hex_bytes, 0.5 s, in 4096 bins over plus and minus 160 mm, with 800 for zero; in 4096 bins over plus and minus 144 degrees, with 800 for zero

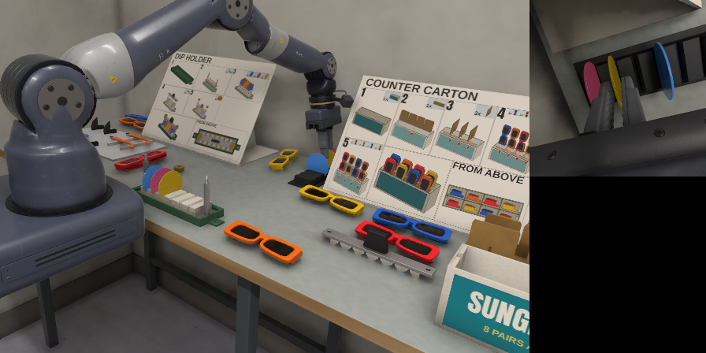R 182 323 1061, 17 98 -12, -59 0 -81, 12. Base. Camera 1180, 2 35 94, 100 -5 0

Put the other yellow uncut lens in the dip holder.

7FF807802800800800FFF800800800
